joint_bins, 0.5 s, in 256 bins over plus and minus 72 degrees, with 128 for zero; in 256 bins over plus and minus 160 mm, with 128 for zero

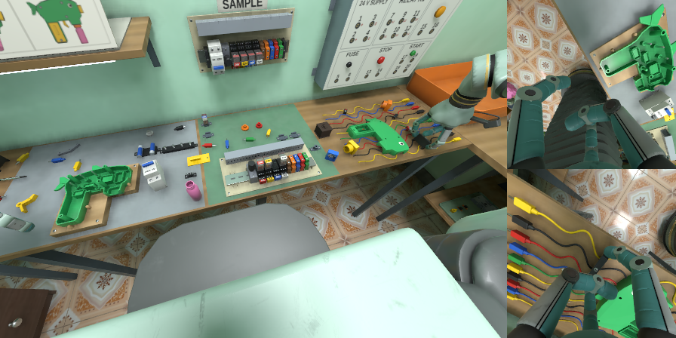R joints 98 84 -102 69 -129 101 45, 368 -722 32, 0 -17 -98, 1 98 -17, 45, tips 0 27 106, 29 13 149, -29 13 149. L joints 141 80 -123 126 -116 123 2, 324 400 148, 0 0 -100, 100 0 0, 60, tips 0 -28 106, 38 -22 147, -37 -22 146. Torso joints 250. Base. Head -15 55. Camera 93 -19 476, 56 -15 -82, -26 -97 0

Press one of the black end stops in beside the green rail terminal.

142 129 133 142 109 159 106 54 128 128 128 128 128 128 128 128 128 128 128 128 128 128 128 128 108 128 128 128 128 128 128 128 128 128 128 128 128 128 128 128
